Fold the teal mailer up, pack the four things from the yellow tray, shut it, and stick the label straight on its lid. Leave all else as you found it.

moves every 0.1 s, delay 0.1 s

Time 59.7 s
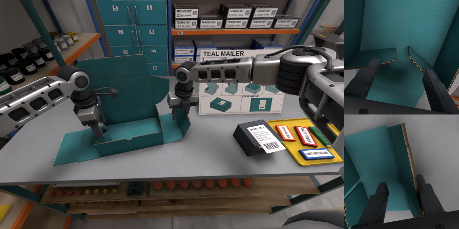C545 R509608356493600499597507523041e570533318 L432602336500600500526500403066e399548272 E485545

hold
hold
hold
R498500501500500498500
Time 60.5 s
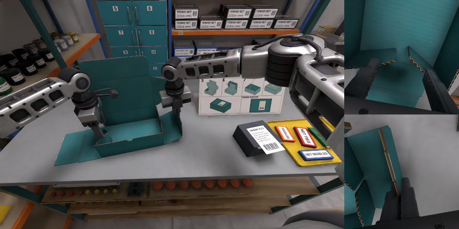C545 R506604354508600503597492523002e562528320 L432603336500600500526500403066e399549272 E485545

R476480498507499489500
R474483497507499489500
R474487497507498490500
R474491497507498491500
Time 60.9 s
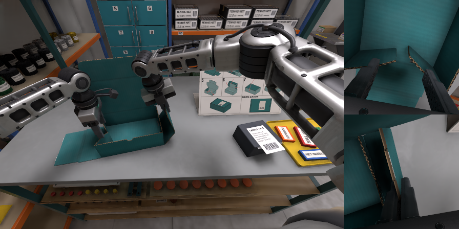C545 R494594352529595512592469522002e545523320 L432603336500600500526500403065e399549272 E485545

R475494497506498492500
R478497497505499492500
R486499499
hold
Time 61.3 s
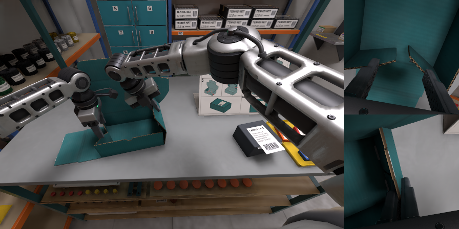C545 R485591350541590517587456521002e529524316 L432603336500600500526500403065e399549272 E485545

hold
R498502502500499500538
hold
hold
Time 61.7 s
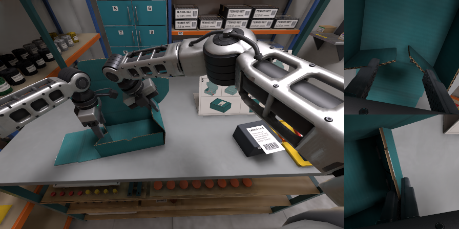C545 R485591350541590517587456521017e527524316 L432603336500600500526500403065e399549272 E485545

hold
R497502501500500502500
R484502498502498511500e508494503
R469503495504497520500e514492504
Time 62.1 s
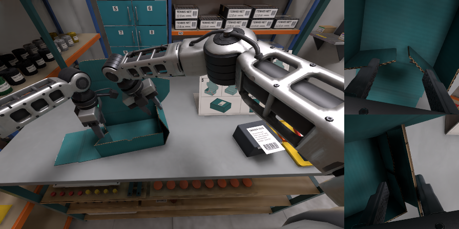C545 R483591350538591518589459521040e527524316 L432603336500600500526500403065e399549272 E485545

R464508494507496524500
R466515494509497526500
R472520495509498526500
R479523496508499523500
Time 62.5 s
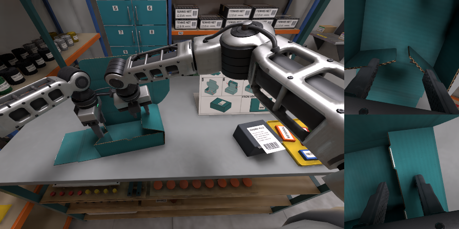C545 R469595347503595530597490523040e535522318 L432602336500600500526500403065e399548272 E485545

R489526498508499514500
R498528501508500504500
R506528503509500498500e494510499
R511528504510500495500e492508498 Le500504499
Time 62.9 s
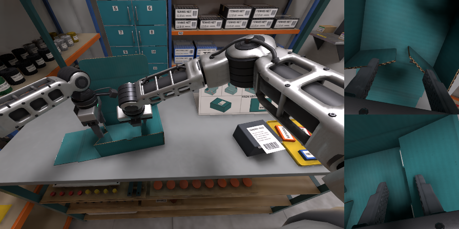C545 R466605346487589543597502523040e540528319 L432602336500600500526500403066e399548272 E485545

R515524505509500493500
R519520506506500492500
R522515507503500494500
R523510507501500496500
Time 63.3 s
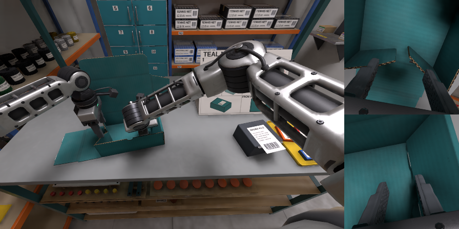C545 R473613347495584554597491524040e537531319 L432602336500600500526500403066e399548272 E485545

R521506507
R517504506
R511509505e505500501 L500513500
R508515505 L498510500
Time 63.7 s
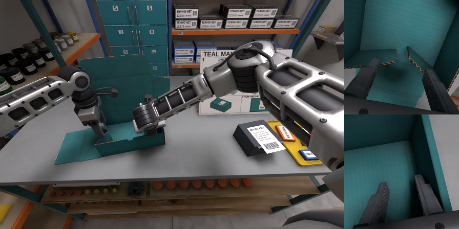C545 R479615349495584554596489525039e543531320 L433602336500600500526500403065e399548272 E485545

R506521504 L497508500
R506526504 L497506500
R505526504500501500500 L498506500
R504521504
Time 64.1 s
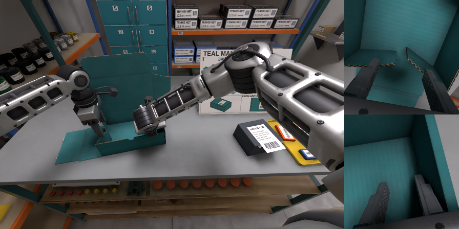C545 R480617349498584554596486524039e542532320 L433601336500600500526500403064e399548273 E485545

R499510503
R492499502500501503500
R488488501498502504500
R486481501495502504500e499487500
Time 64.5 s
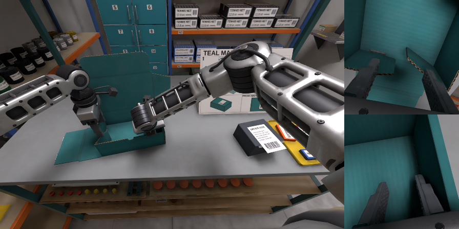C545 R478616348499586551596487524040e541531319 L432601335500600500526500403065e399547272 E485545

R492485501496501503500e500488500
Re501496501
R500501500
hold
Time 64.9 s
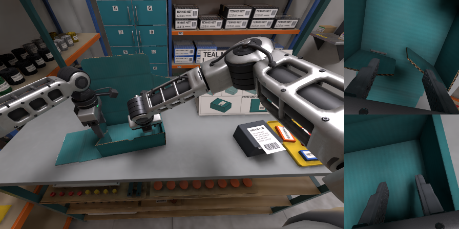C545 R476611348496588547597491524040e541528319 L432601336500600500526500403064e399547272 E485545

R499498501498499500500 L498504499501500500476
R502499500485494497500 L491495494504496501500
R504497500471488495500 L484485491506491501500
R503496499474479495500 L476485490505478499500e478493478
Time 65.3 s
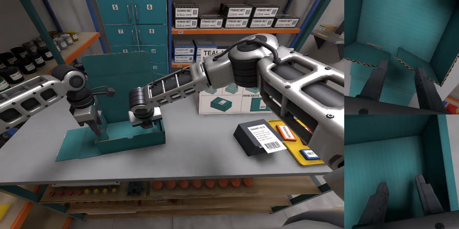C545 R476610348497594533595492530040e542528319 L430599333499600503530503405041e397547270 E485545

R502499498484470496500 L470493489503462496500e480497477
R501502499492463496500 L466500489501452494500e482503475
R501503501495459496500 L465503489500449493500e483504474
R501503501497456496500 L465503489500449493500e484502474
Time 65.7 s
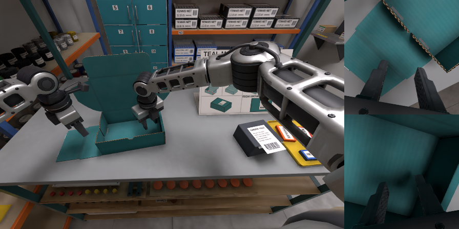C545 R477611347495599509570497571040e544531319 L417597329502600507578503437041e388547260 E485545

R502504500498455496500 L464504490501449493500e486502475
R502505500498458496500 L464508492501454494500e488502476
R502506500498463496500 L465514494502461495500
R501511500498466497500 L464528499503473497500
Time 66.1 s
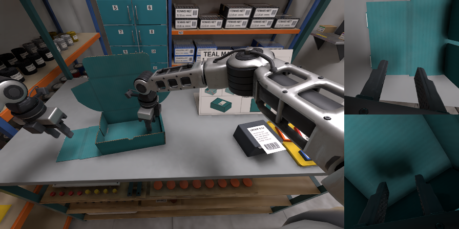C545 R478613348497600502514498599040e542533319 L401600325506599512600494504041e382548249 E485545

R501517501499469498500 L463540505505486499500
R501524500500480498500 L474532505505495500500
R501526500500492499500 L490513502
R501518500
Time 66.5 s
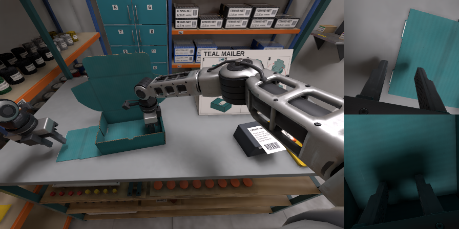C545 R478621347500600500477500597040e539539318 L389613326505598519597491523041e381552244 E485545

hold
R501512500
hold
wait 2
L500501502
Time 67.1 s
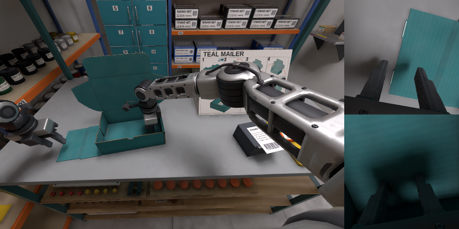C545 R478621348500600500477500597040e538541318 L389613326505598519597491523041e381552244 E485545

L500501503
hold
hold
hold
L500509504
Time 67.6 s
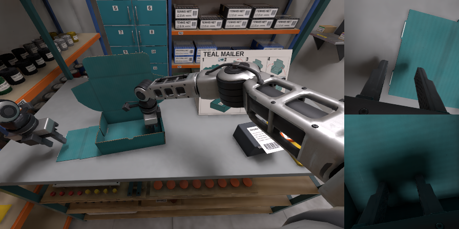C545 R478621348500600500477500597040e538541318 L389612327505598519597491523041e381552245 E485545

L501517507499501500500
L502521509499502500500
L502519508500503500500
L504513505
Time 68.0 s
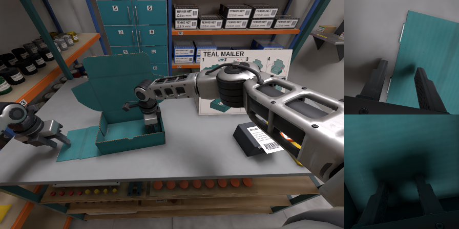C545 R478621348500600500477500597040e538541318 L389618329505598519597491522041e383555248 E485545

L505505504
L508504504
L511503505
L512503505
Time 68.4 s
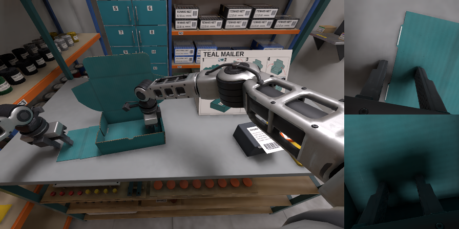C545 R478621348500600500477500597040e538541318 L390620330504598518598492520041e384556249 E485545

L511503504
L509503503
L509502503501501497500
L509500503501501494500
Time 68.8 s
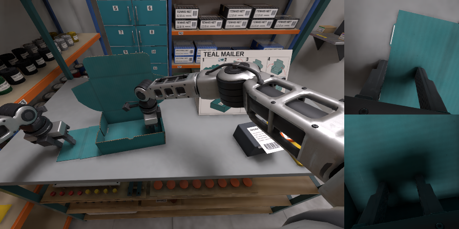C545 R478621348500600500477500597040e538541318 L392620330503598518598493521042e385556250 E485545

L509497503502500490500
L509494503502500486500
L508491503503501483500
L508490504504501481500
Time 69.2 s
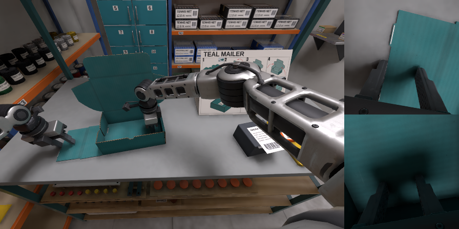C545 R478621348500600500477500597040e538541318 L393619330513597520596483521042e384556248 E485545

L508489504504500482500
L509487504504500483500
L510486504504501484500
L511487504503501485500
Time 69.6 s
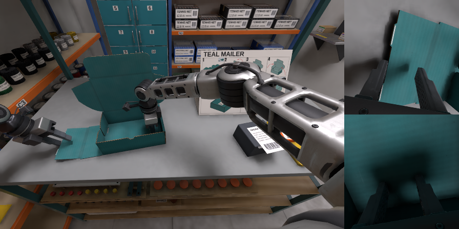C545 R478621348500600500477500597040e538541318 L393614330535590525590460519042e383557246 E485545

L512489505502501488500
L517494506499501497500
L522498507495502505500
L528503507490504513500e506493519
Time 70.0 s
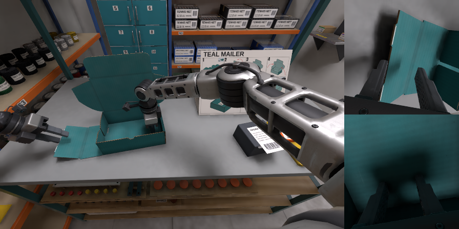C545 R478621349500600500477500597040e538541318 L394609331544586527585451518042e383556246 E485545

L530507507487505519500e510490528
L530506508486504522500e516493533
L526502507487502521500e520495533
L521502506492501512500e515497522
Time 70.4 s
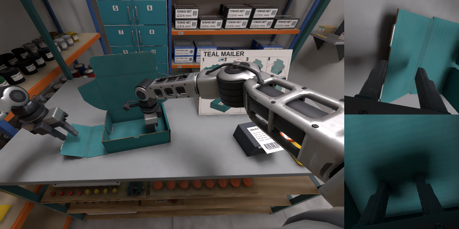C545 R478621349500600500477500597040e538540318 L401608332517598509596481520042e387551256 E485545

hold
hold
R500512499 L499501500
hold
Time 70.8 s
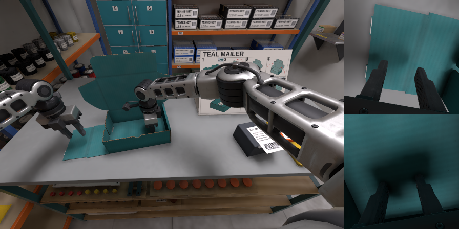C545 R478621349500600500477500597040e538541318 L406609333506600502598494520041e391551262 E485545

R500508499500503500500 L500501502
R502489500501517501500
R504467501502533501500e515474506
R506452503503542502500e516466507
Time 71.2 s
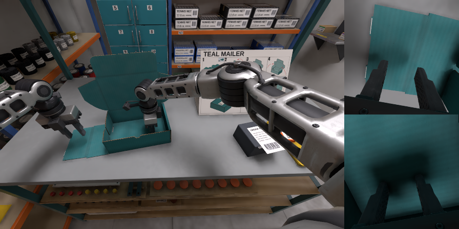C545 R479619348500600500486500599040e540539318 L406609333507600501598493520041e391551261 E485545

R507453502503545502500e518469504 L499500499
R509463503503547503500e518475502 L492503498503500500500
R512472503503549504500e519478501 L485505497506500501500
R518480504503551505500e524483500 L481506496508500501500
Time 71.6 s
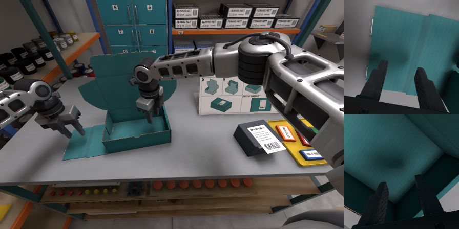C545 R482600349498600506550496586040e547526320 L405609333507600503598493520041e390551260 E485545

R523489505503550505500e526488499 L481506497508499501500
R524504505503541505500 L482506497507499501500
R520518504502529504500 L483505498507500501500
R512530502501515502500 L489504498505500500500
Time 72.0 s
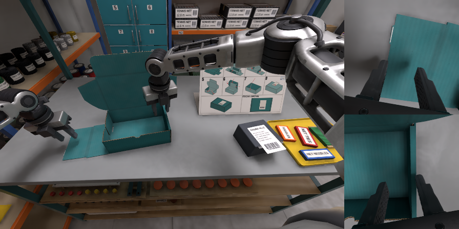C545 R491595351497599513594499533040e557521320 L397611331505599515598492520041e385552252 E485545

R504537501
R500539501
R500537500e492517500
R500522499
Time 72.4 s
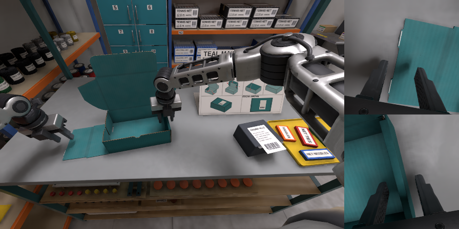C545 R494610352497599514598500520040e558529320 L394612331505598519598491520041e383552249 E485545

R500507500
hold
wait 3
R500499499 L500500499
R501499498 L500500498
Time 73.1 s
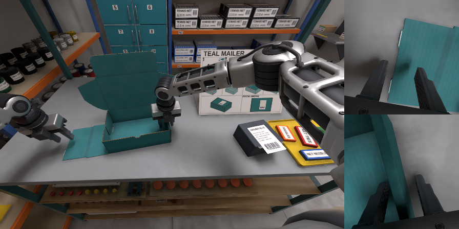C545 R494616351497599514598500520040e556531320 L394612331505598519598491520041e383552249 E485545

hold
hold
hold
R500500500500500500460 L501508501
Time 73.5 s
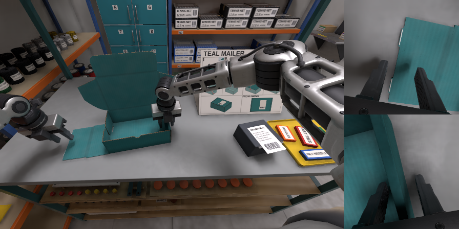C545 R494615351497599514598500520040e557531320 L394612330505598519598491520041e383552249 E485545

L503516501
L503520501
L503518502
L505511501
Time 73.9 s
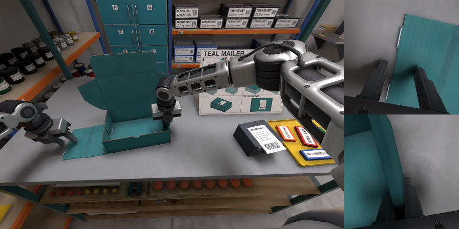C545 R494615351497599514598500520009e557531320 L395619331505598519598491520041e384554249 E485545

L507503501
R499500500 L509503502
R497500500 L510503502
R496501499 L511502502
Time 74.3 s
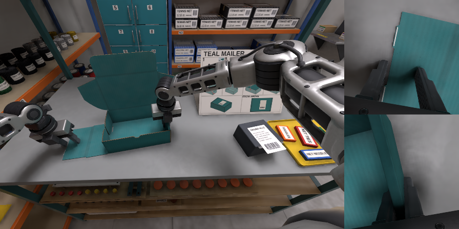C545 R494615351497599514598500520009e557531320 L397620331504598519598492520041e385555250 E485545

R496501499 L511502502
L511502502500501498500
hold
hold
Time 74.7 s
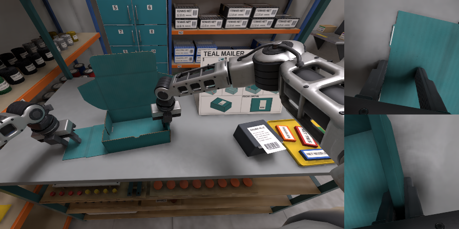C545 R494615351498599514598499520009e556531320 L398620332503598518598493521042e386556251 E485545

R494500498 L510501503
L511500503501501496500
L511498503501501493500
L510496503502501490500
L510493503503501486500
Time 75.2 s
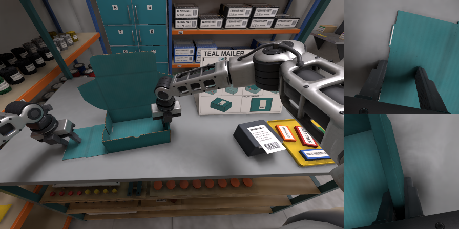C545 R494615351498599514598499520009e557531320 L398619332507598518597490521042e386556251 E485545

L510490503504501483500
L510489502504501481500
L510488503504501481500
L510487503504501482500
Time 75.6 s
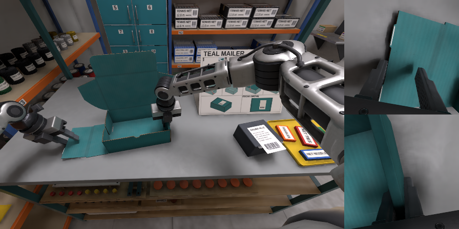C545 R494615351498599514598499520009e557531320 L398615332527594523593469520042e384556248 E485545

L511487503504501483500
R497500499 L508488502503500486500
R502500500 L506488501502500490500
R504500500 L510491502499501498500e500495504
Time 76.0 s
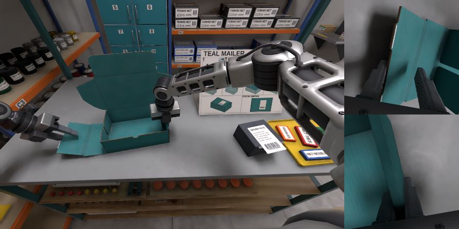C545 R493615351497599514598500520009e556531320 L401610332546585527584449517041e384557246 E485545

R504500501 L513496502495502507500
L517500503491503516500
L520503504487504522500
L519501505486503525500
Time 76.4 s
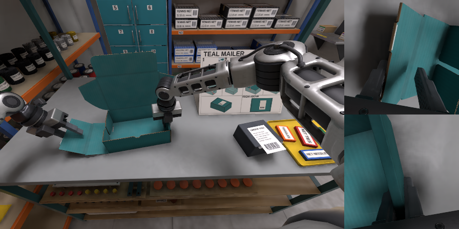C545 R495616351497599514598500520009e557531320 L407609333534593517591463519041e385555250 E485545

L516498504487502524500
L510497502491501516500
hold
hold
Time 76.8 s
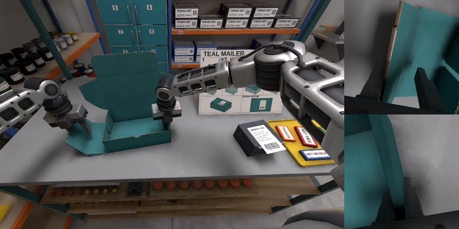C545 R494616351497599514598500520009e557531320 L412609334507600501598493520041e392551263 E485545

hold
L500500501500500500460
hold
hold
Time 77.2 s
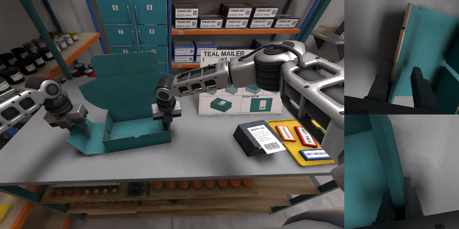C545 R494616351497599514598500520009e557531320 L412608335507600501598493520014e393551264 E485545

hold
L501498501500500502500
L506486504501501511500
L513472508502503521500
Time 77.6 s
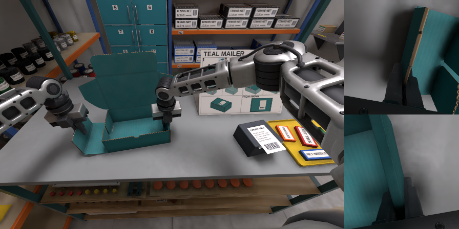C545 R494616351497599514598500520009e557531320 L413608335504600501598496520002e393551264 E485545

L519470509502503521500
L522475507503502517500
L523480506502502513500e516489517
L525483506501502512500e519488518
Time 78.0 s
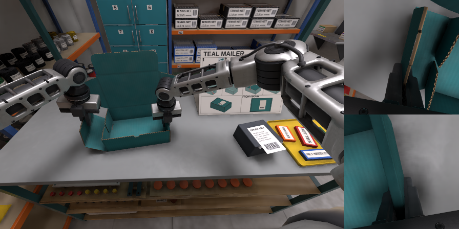C545 R494615351497599516598500519009e557531320 L421596337476597500596523518002e399545272 E485545

L525487506501502511500
L525491506501502510500
L524494506501502509500
L521496505501502508500e521494512
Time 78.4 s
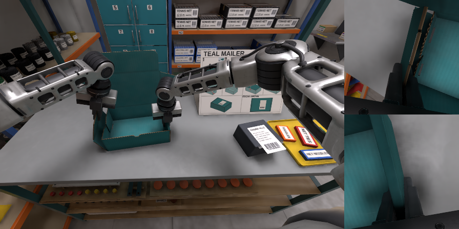C545 R494615351496599515598501519009e558531320 L432591339461592497591538517002e410541281 E485545

L513498503502502505500e511493507
hold
hold
hold
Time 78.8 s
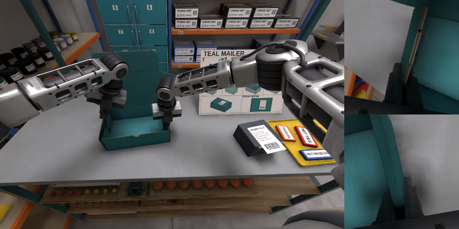C545 R494615351496599515598501519009e558531320 L436590340456590497588544517002e416539285 E485545

L501500501502502501538
hold
R500501500 L500500501502502500500
hold
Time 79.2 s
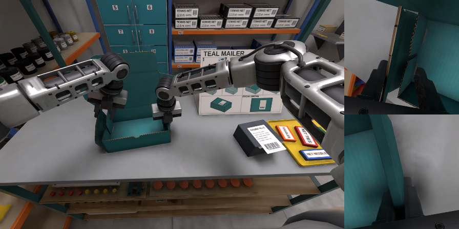C545 R494615351497599514598500520009e557531320 L436590340456590498588544516040e416539285 E485545

L502500501501501499500
L516501503506501492500
L530502504512502483500
L535508505517502480500
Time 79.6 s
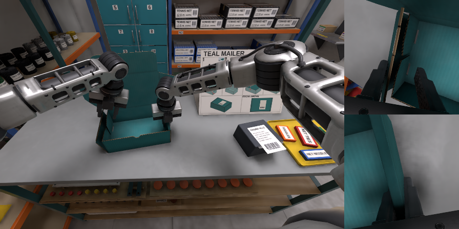C545 R494615351497599514598500520009e557531320 L441590341464593505592535517040e415540284 E485545

L533514506519502480500
L527520505518502481500
L520522504517501483500
L511525502514501491500
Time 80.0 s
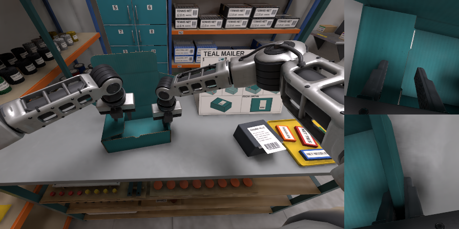C545 R495615351497599514598500520009e557531320 L454597343491594532598502519040e407548277 E485545

L501527500510500500500
L493527498508500506500
L488525497507500509500
L484522496505500510500e497505494
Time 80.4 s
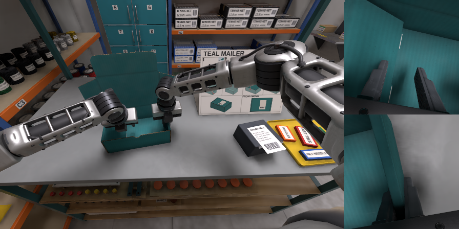C545 R494615351497599514598500520009e557531320 L453607343490588547598501519040e404556272 E485545

L481518496503500509500e496502495
L479513496501500506500
L478509496500500504500
L479505496499500502500
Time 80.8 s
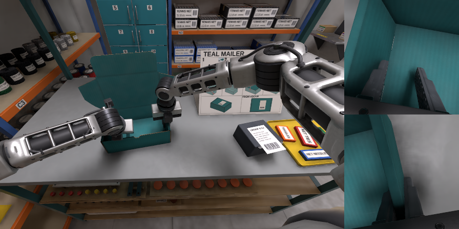C545 R494616351497599514598500520009e557531320 L446614342481584551598511518039e402558269 E485545

L478506496
L480511497
L484517498
L485526498
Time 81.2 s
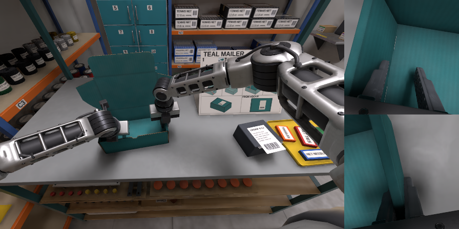C545 R492616350497599514598500520009e555531320 L443614341483584552598510517038e398558266 E485545

L485533498
L484533498
L484527497
L489515497
